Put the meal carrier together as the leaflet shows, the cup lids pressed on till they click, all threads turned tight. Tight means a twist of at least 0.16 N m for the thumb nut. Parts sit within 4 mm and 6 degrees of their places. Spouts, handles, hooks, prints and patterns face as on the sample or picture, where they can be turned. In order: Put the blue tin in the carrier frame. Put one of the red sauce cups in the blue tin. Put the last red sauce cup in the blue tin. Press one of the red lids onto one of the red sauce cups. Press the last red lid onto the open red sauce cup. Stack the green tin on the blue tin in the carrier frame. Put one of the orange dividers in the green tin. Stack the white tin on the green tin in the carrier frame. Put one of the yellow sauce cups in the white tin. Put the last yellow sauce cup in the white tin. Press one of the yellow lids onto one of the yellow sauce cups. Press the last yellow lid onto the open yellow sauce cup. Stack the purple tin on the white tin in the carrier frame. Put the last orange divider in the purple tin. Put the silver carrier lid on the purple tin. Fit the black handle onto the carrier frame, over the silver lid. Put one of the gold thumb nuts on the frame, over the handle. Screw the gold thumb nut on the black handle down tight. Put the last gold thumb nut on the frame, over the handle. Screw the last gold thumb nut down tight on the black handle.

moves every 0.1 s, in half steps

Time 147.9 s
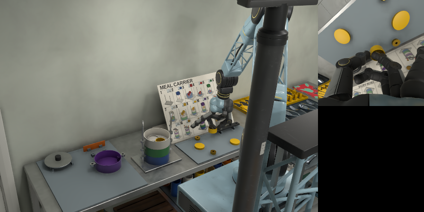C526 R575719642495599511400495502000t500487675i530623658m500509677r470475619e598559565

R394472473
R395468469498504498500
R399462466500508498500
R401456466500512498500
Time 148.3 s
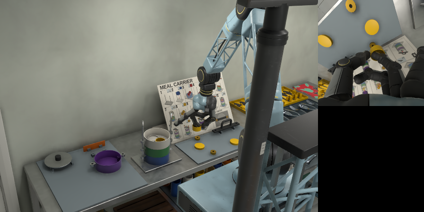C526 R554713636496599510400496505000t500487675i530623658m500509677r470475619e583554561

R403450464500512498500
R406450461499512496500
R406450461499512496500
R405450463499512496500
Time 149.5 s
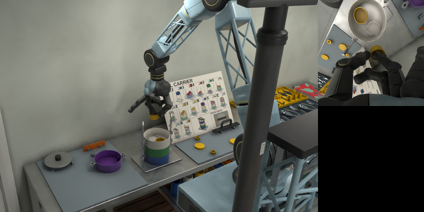C526 R502687612504599509404502528000t500487675i530623658m500509677r470475619e553542538

R496530438
R508538442
R510532454
R507520472
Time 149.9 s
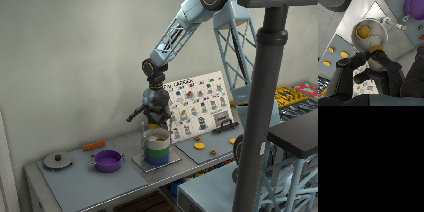C526 R502693601504599510404501528000t500487675i530623658m500509677r470475619e551540534

R504508487
hold
hold
R500500500
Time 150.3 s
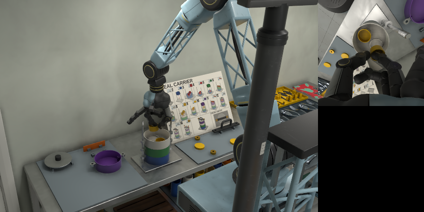C526 R503694600504599510404501528000t500487675i530623658m500509677r470475619e551540534

hold
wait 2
R500514500500502502500
R502528500501502504500
R504542499499500506500
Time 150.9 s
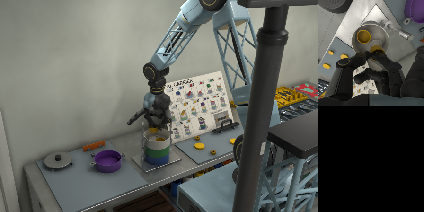C526 R503697600503599510404500529000t500487675i530623658m500509677r470475619e550541535

R504546497499500506500
R502540498
R500526500
R500514500
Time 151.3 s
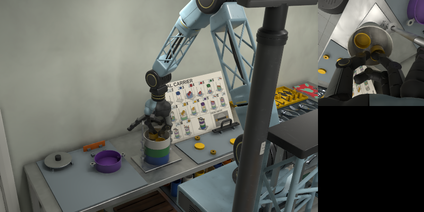C526 R503704599501600509404498529000t500487675i530623658m500509677r470475619e549544540

R502512500
R500510500
R500510500
hold
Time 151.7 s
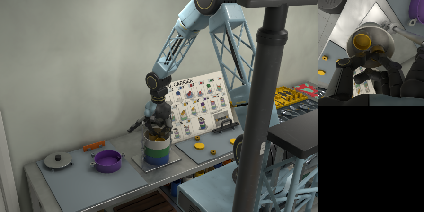C526 R503707600501600509404498529000t500487675i530623658m500509677r470475619e548545541

hold
hold
hold
hold
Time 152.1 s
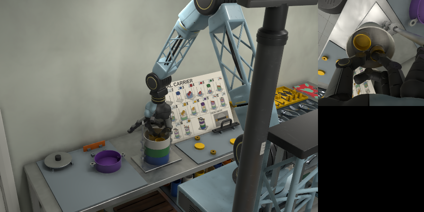C526 R503707600501600509404498529000t500487675i530623658m500509677r470475619e548545541

Rt500496499m500503500
hold
Rt500495499m500503500
Rt500494500m500504500
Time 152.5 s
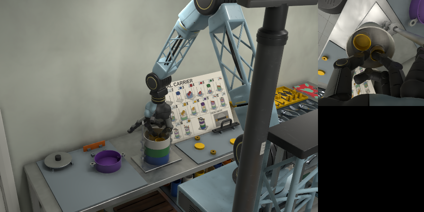C526 R503707600501600509404498529006t500483674i530623658m500512677r470475619e548545541

Rt500497501m500503501
Rt500499501
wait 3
R498482500
R498462502
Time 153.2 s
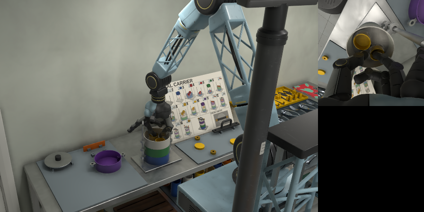C526 R503705600500600509404498529011t500481675i530623658m500515678r470475619e548545541

R492438512
R488428522
R481424532
R481426534
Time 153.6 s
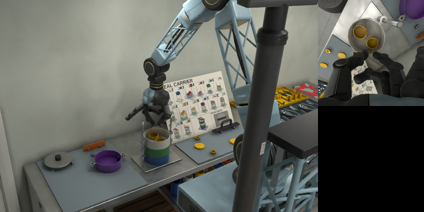C526 R500691604500600509404498529011t500481675i530623658m500515678r470475619e552541536

R490430538500498500500
R505440542500496500500
R529462542498486500500
R549484540496476501500
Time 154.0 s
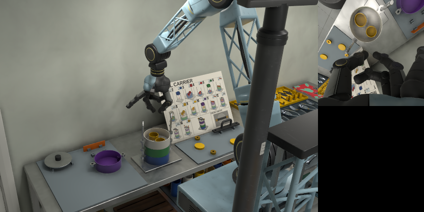C526 R503680612500600509403498523011t500481675i530623658m500515678r470475619e557539534

R576508542494468501500
R592522543494466501500
R603530543496464499500
R603532543496464499500
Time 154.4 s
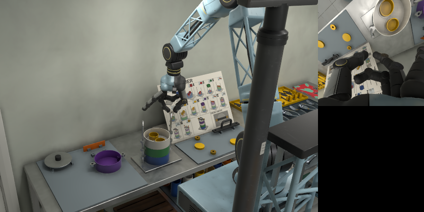C526 R521685621499600505400499498011t500481675i530623658m500515678r470475619e567540541

R602530542496464499500
R602532542496464499500
R600534540496464499500
R593538533496466499500
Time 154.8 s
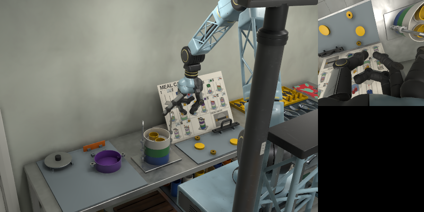C526 R541691629499600501404499474011t500481675i530623658m500515678r470475619e578544549

R578546519498472498500
R559554502498480498500
R539570481500488498500
R527584465
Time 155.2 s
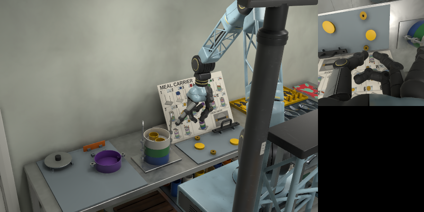C526 R553704628500600500408499461011t500481675i530623658m500515678r470475619e585549556

R517590457
R511582458
R507564470
R504546485
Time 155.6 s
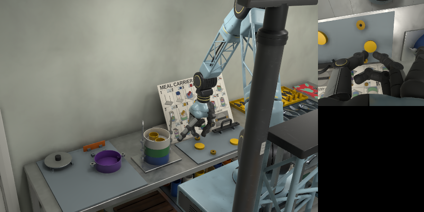C526 R555719621500600500408500461011t500481675i530623658m500515678r470475619e584554561

R499524496
R500508498
hold
hold
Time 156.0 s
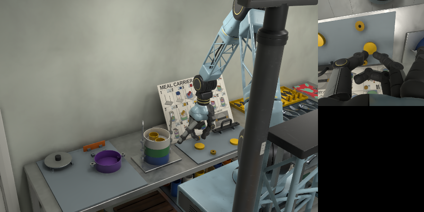C526 R555721621500600500408500461011t500481675i530623658m500515678r470475619e583556563

hold
Rt500487500m500511500
R500500500
Rt500489500m500512500
hold
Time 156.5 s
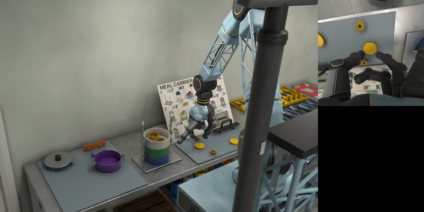C526 R555721621500600500408500461032t500470676i530623658m500525678r470475619e583556563

hold
hold
hold
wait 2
R498508500
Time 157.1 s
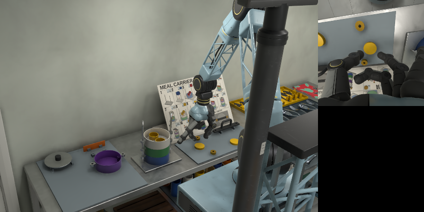C526 R555721621500600500408500461038t500468676i530623658m500529678r470475619e583556563

R498520500
R498532500
R498538502
R498534502
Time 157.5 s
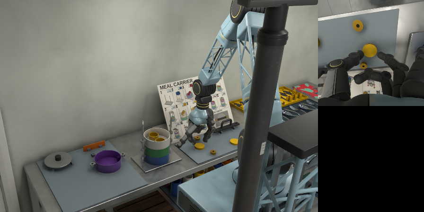C526 R554727621500600500408500461038t500468676i530623658m500529678r470475619e582559566

R498526500
R500512500
hold
R500500500
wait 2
Rt500508500m500492500
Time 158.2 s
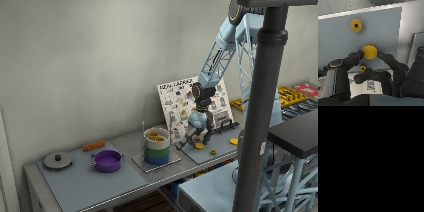C526 R554730621500600500408500461038t500468676i530623658m500529678r470475619e581561568

hold
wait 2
Rm500497500
Rt500503500m500495500
Rt500504500m500493500
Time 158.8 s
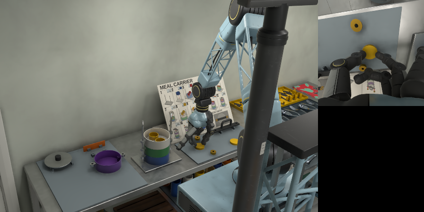C526 R554730621500600500408500461025t500474676i530623658m500522679r470475619e581561568

Rt500505500m500492499
Rt500506499m500491498
Rt500507498m500490496
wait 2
R500484498
R499464494
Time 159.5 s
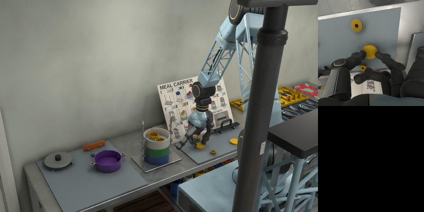C526 R554728621500600500408500461024t500474677i530623658m500522679r470475619e581561568

R496446474
R490440453
R479436435
R465432427500498500500
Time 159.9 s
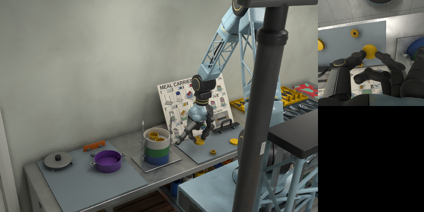C526 R551716611500600501408500461024t500474677i530623658m500522679r470475619e581551557

R448432432498494498500
R434432444498488498500
R421434454498486500500
R418434459498486500500
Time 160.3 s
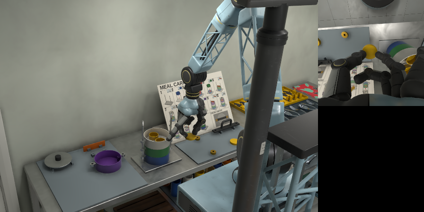C526 R538702600500600500411500455024t500474677i530623658m500522679r470475619e577541544

R416434459498486500500
R415440464498486500500
R417456467500488500500
R418474473
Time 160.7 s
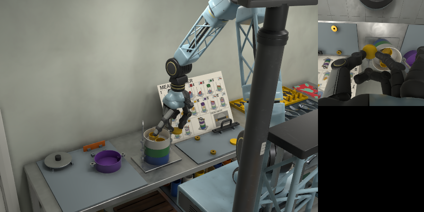C526 R521691593501600501415501447024t500474677i530623658m500522679r470475619e572536535

R419492479
R422504483
R437508486
R454506492
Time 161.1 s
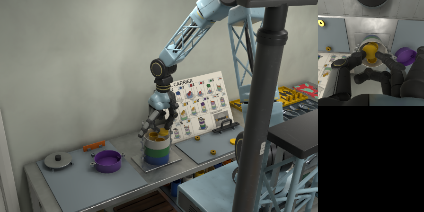C526 R507692589501600500415501447024t500474677i530623658m500522679r470475619e565538535

R477504496
hold
R500500500
hold
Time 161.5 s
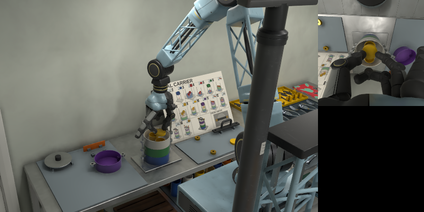C526 R505692589500600500415500447024t500474677i530623658m500522679r470475619e563538536

hold
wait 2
R504514499497498505500
R506530501493498509500
R509538503492500512500
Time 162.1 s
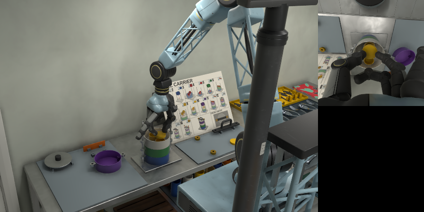C526 R506696589497600497416496446024t500474677i530623658m500522679r470475619e565540539

R509534503492502512500
R504522499495500509500
R502514500
R500506500
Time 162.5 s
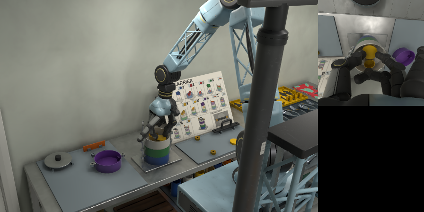C526 R506700589492600495416490446024t500474677i530623658m500522679r470475619e568542544

R500504498
R498502498
R496502499
R496502499502500498500
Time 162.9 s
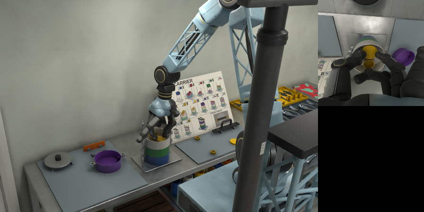C526 R506701589492600495416490446024t500474677i530623658m500522679r470475619e568543545

R498502498503500495500
R498502498505500493500
R498504498505500493500
R498504498505500493500
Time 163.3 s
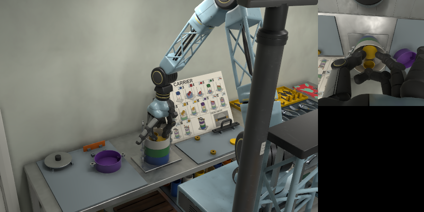C526 R505701589496600498416496446024t500474677i530623658m500522679r470475619e564542543

R500502500503500493500
R500500500
hold
hold
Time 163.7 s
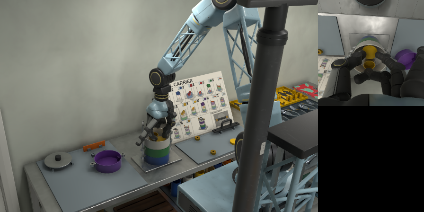C526 R505702589498600499416498446024t500474677i530623658m500522679r470475619e562542542

hold
R500502498
R500504500
R500508500
R500510500
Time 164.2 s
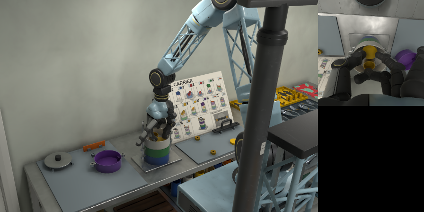C526 R505702589499600499416498446024t500475677i530623658m500522679r470475619e561543543

R500512500
R500514500t500501499m500497498
R500518500500500500500t500501498m500495497
R500520498t500502498m500493497
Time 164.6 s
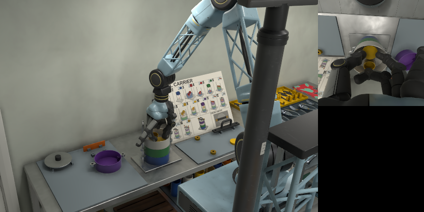C526 R505703589499600499416498446025t500475676i530623658m500523678r470475619e561543543

R500518498m500491497
Rt500503500m500488498
R500510500t500505501m500488499
R500504500
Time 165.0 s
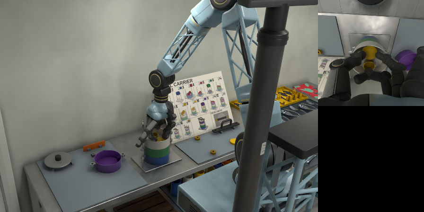C526 R505703589499600499416499446025t500474675i530623658m500522678r470475619e560543543

R502498500
R502496500
R500496500t500502499m500499499
Rt500503498m500499497
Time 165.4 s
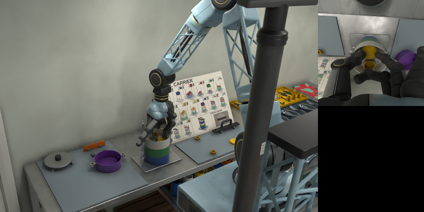C526 R506702589499600499416498446024t500474677i530623658m500521679r470475619e561543543

Rt500505497
Rt500505497m500497497
Rt500506497m500495497
Rm500492498
